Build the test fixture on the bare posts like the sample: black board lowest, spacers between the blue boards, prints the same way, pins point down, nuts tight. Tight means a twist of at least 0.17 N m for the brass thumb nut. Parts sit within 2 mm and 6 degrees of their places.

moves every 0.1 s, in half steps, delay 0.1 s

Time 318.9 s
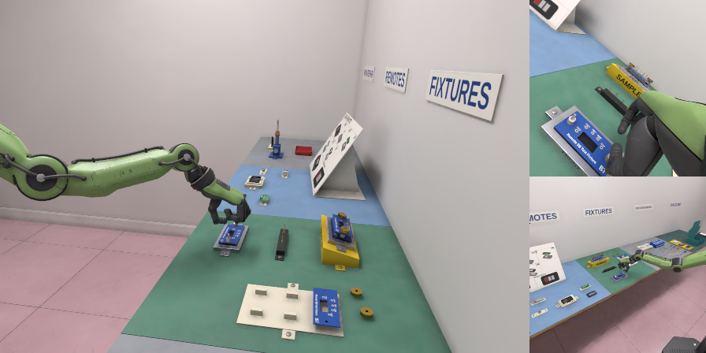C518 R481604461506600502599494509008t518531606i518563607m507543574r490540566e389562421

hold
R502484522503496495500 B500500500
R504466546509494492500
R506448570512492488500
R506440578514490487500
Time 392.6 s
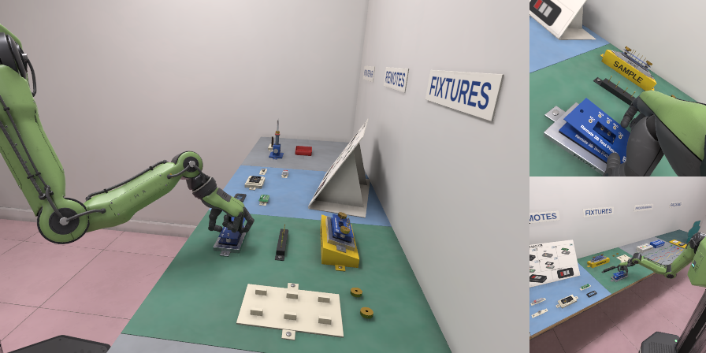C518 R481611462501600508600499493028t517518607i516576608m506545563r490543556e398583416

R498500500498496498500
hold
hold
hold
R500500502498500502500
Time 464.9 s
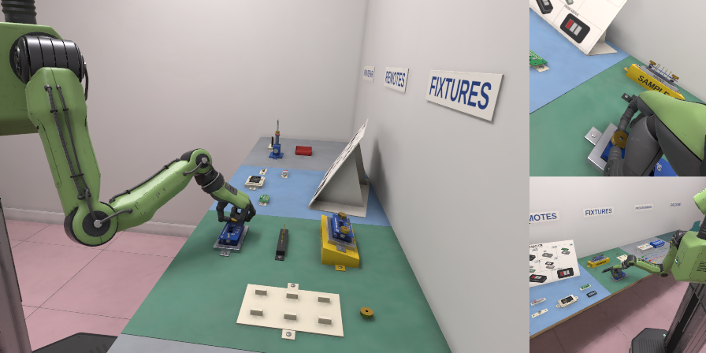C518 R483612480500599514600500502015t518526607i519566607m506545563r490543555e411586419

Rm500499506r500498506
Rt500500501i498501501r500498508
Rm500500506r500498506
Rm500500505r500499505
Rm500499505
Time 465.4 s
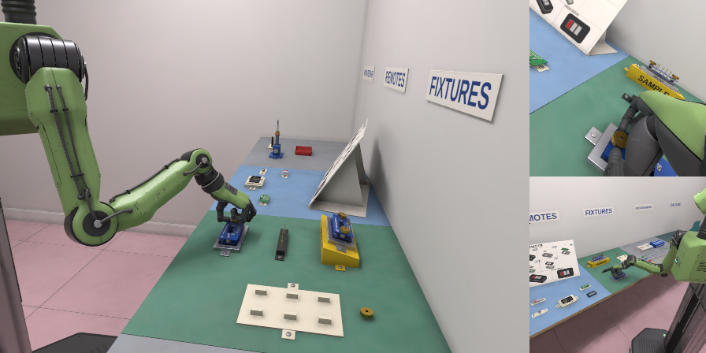C518 R483612480500599514600500502017t517524607i517569608m506544569r490540563e411586419

hold
R500500498
hold
R500500498496496499500
R500500498488486500500
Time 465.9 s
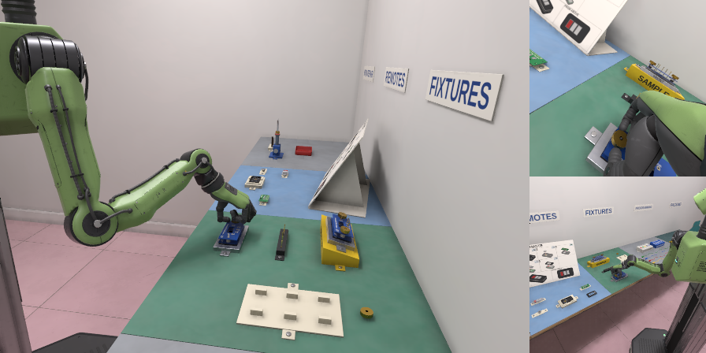C518 R483612480500599513600500502016t517524607i517569608m506543574r490540566e411586418

R502500500480476500500
R502498502479472498500
R500498502481472495500
R498500502481472495500
R498500502483472495500
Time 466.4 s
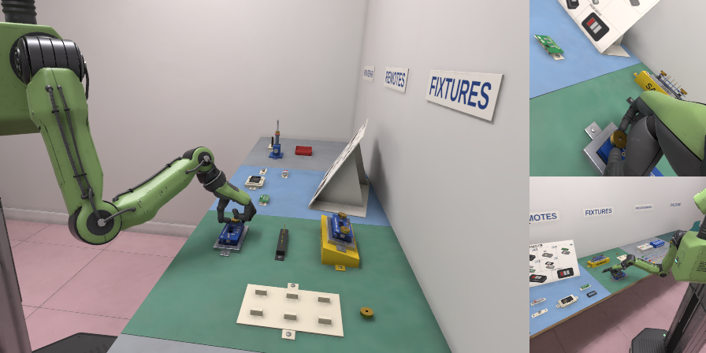C518 R483612479501600497597500524016t517524607i517569608m506543574r490540566e412586421

R500500502483472495500
R500500502483472495500
R500500502484472493500
R500500502484472493500
R498500500484472491500
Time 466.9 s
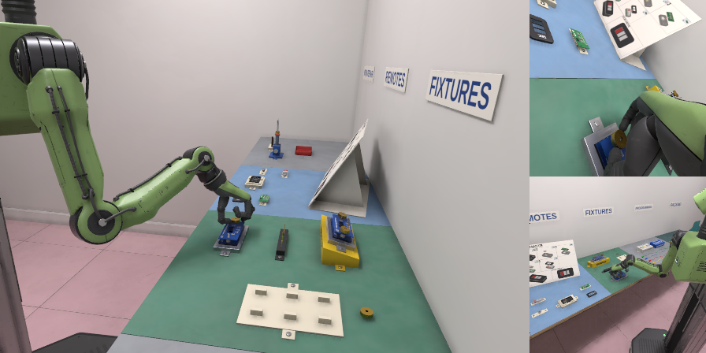C518 R484612479509598484588500547016t517524607i517569608m506543574r490540566e411586422

R498498500486472490500
R498500500486472490500
R500500502488476492500
R500500502493486495500
hold
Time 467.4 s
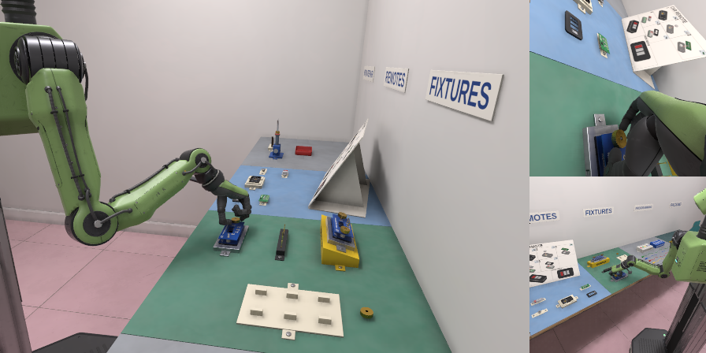C518 R484612478522594475575500566016t517524607i517569608m506543574r490540566e409587421

hold
Rt500503500i500497500
R500498500502502500500t500505500i500495500
hold
Rt500502500i500495500
R500500500t500501498i500497498
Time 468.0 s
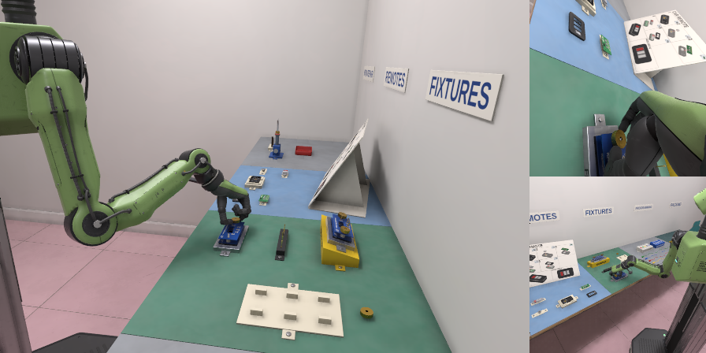C518 R484612478522594476575499566011t517527607i517564608m507543574r490540566e409587421

Rt501509496i502490495m500500498r500501498
Rt501516492i503485491m500500497r500500497
R498500500500502502500t502518492i503483491m500500497
R498498500505510505500t502519492i503482491m500500497r500500497
R498498500512522508500m500500497r500500497
R500498500514528510500t503518491i503482490m500500497
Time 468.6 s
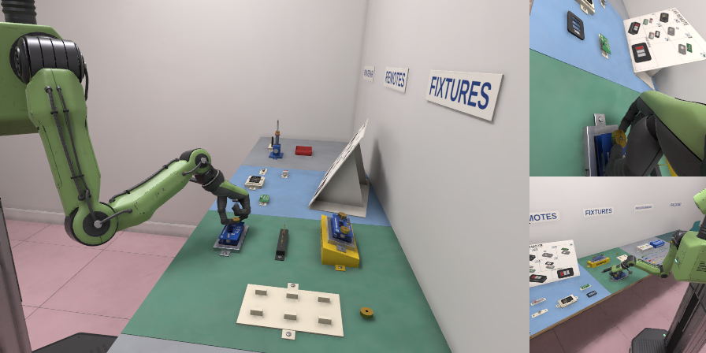C518 R484612478519595477578500562008t516530606i521562607m507543570r490540562e410586421

R500500498514528510500t503517492i499485492m500500497r500501497
R500500498514528510500t503517491i499484491m500500497
R502500498516528507500t504518491i500483491m500500497r500501497
R502500498516528507500t503513493i497486493m500500497r500501497
R502500498517528507500t504514493i501486493
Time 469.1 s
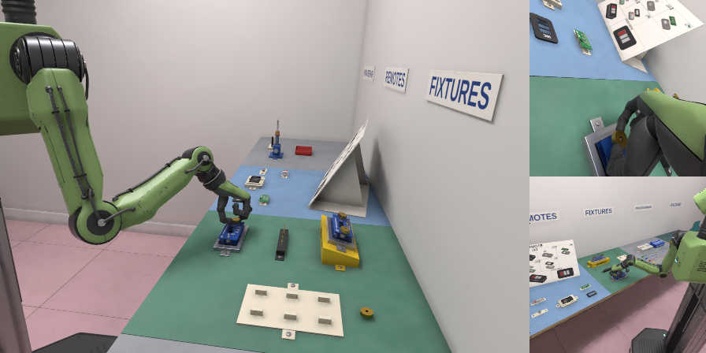C518 R483612479506599487591500541008t516530607i518562607m507543565r490541558e412586421

R500500498517530507500t504515492i503485492m500501498r500501499
R500500498517530505500t504517491i503484491r500501499
R500500498519528505500m500501499
R500500498519528503500t506516491
R499500496521530502500
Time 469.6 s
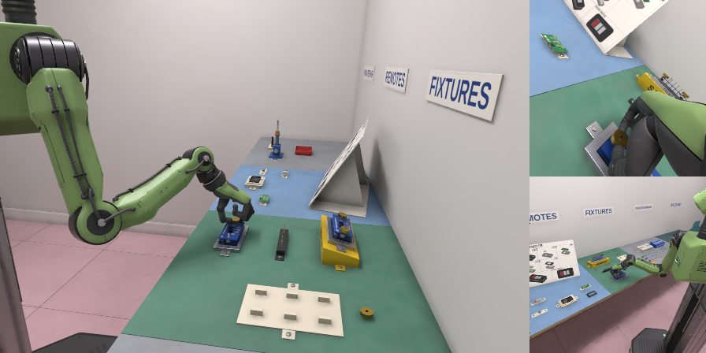C518 R483612479500600502598500518008t514530606i518563607m507545563r490543555e411586420

R499500496521528502500
R499500496513518502500
R501500496504508501500t508517491i503483491
hold
R501500496500502500500
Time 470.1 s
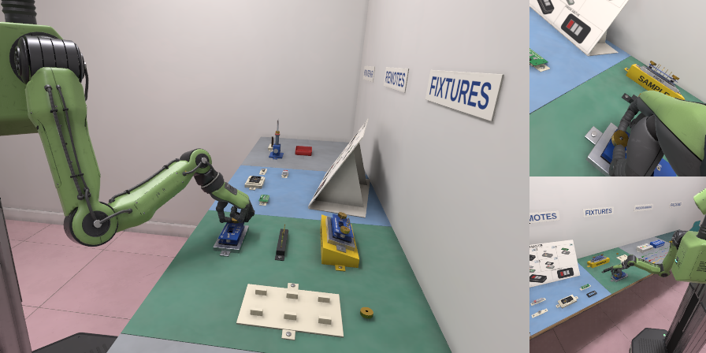C518 R483612480500599513600500503008t514530606i518563607m507545563r490543555e411586418

hold
Rt507514494i503487494
Rt502505498i501495498
Rt500499500i499500500
Rt499497500i499502500
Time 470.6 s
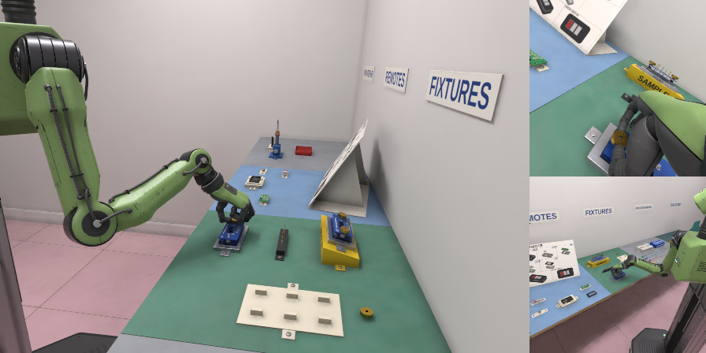C518 R483612479500599513600500502009t514530607i518564608m507545563r490543555e411585418

Rt500496500i499502499
R500500500t500496500i500503500
Rt502495500i499505500m500499505r500498505
Rt502497500m500498507r500499505
Rt503499500m500498508r500499505
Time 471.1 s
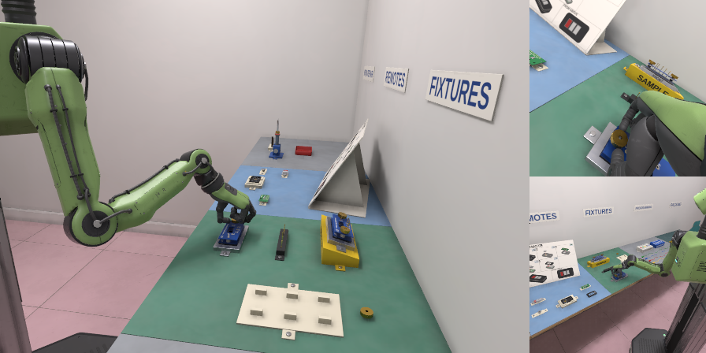C518 R483612479500599513600500502018t515524606i517570608m507543567r490541559e411585418

Rm500500506r500499506
Rm500501504
Rm500501503r500499504
hold
Rr500500501
hold
Ri500499500
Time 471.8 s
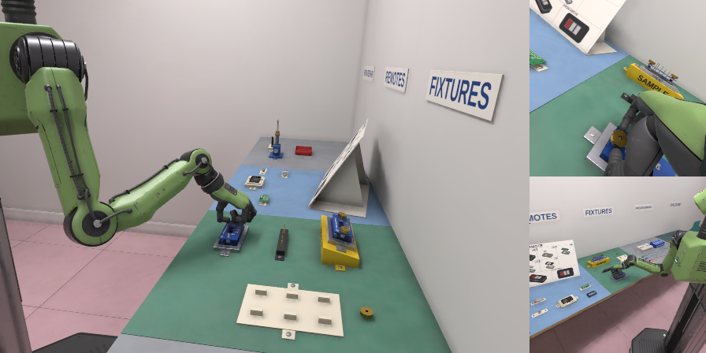C518 R483612479500599514600500502018t516524606i517570608m507543574r490540566e411585418

Rt501503499i501497499m500500499r500500499
R500500500498498500500t501500500i500499500m499500500r500500501
R500500500490488500500t500501500
R500498502482478499500m500500501r500500501
R502498502479472498500
R502498502481472497500
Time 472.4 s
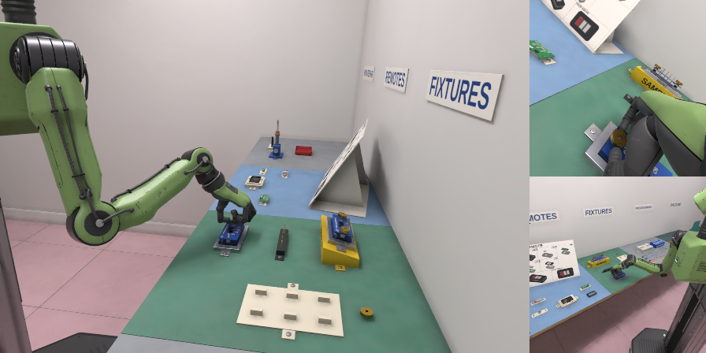C518 R483612479499600503599500515016t517525606i517569608m506543574r490540567e412586420

R500500500481472497500t500499500
R498500500481472495500
R500500502483472495500
R500500502485472495500
R500500502484472493500
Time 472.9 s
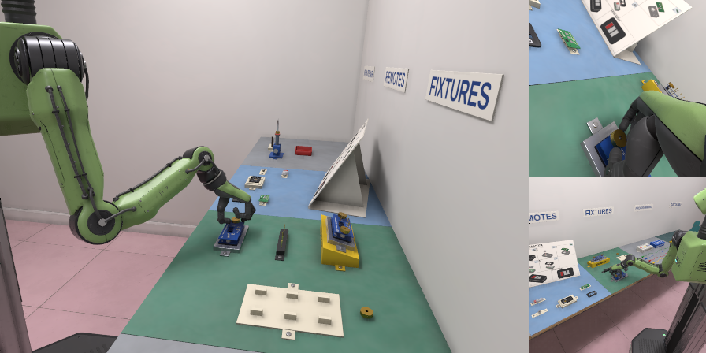C518 R483612479505599488592500539017t517525606i517569608m506543575r490540567e412586422

R498500502484472493500
R498500502484472493500
R498500502484472491500
R500498500486472490500
R500498500488474490500
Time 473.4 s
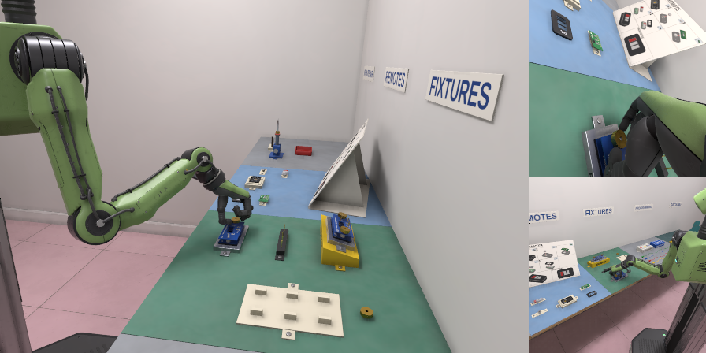C518 R484612478517596477580500560017t517525606i517569608m506543575r490540567e410586421

R500500500493484493500
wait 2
R500500502500500500500
hold
Rt501504500i501496500
Rt501505500i501495500
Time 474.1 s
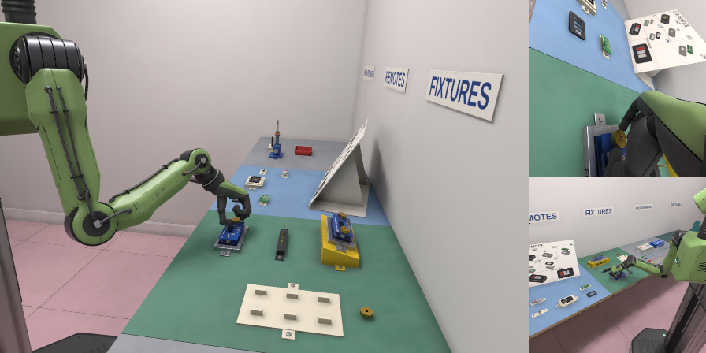C518 R484612478522594475575500566017t517525606i517569608m506543575r490540567e410587421

Ri501495500
Rt500498500i500495500
Rt500498500i500499500
Rt500506497i501493496m500500498r500500498
R498500500t501514494i503487492m500500497r500500497
Rt502519492i504483490m500500497r500500497
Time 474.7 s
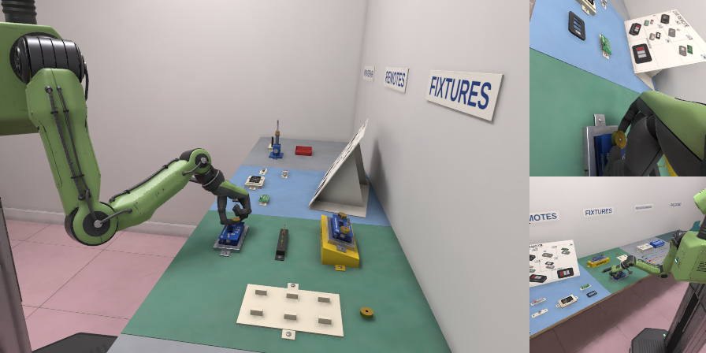C518 R484612479522594475575500566010t517528606i518563607m506543573r490540565e410587421

R498498500500502500500i503484491m500500497r500500497
R500496500505510505500t502518492i503482491m500500497r500500497
R500496500510522508500i504482491m500500497r500500497
R500498500514528510500m500500497r500500497
R500500500516528509500m500500497r500501497
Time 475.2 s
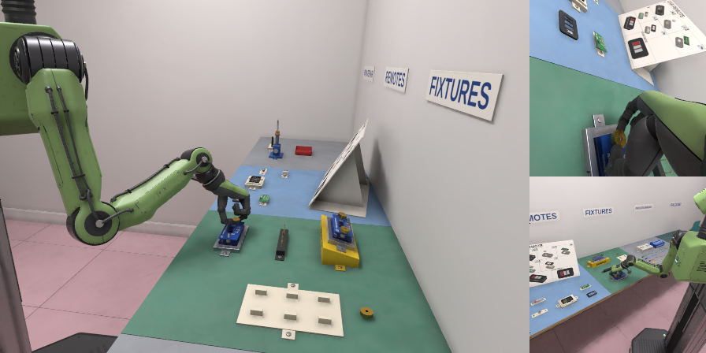C518 R484612479514597479582500557008t515530607i518562607m506544568r490540560e411586422

R500498498516528507500
R502498498516530507500t506518490m500500497r500501498
R500498498516530507500
R498498500516530507500m500501497r500501498
R498498500517530505500
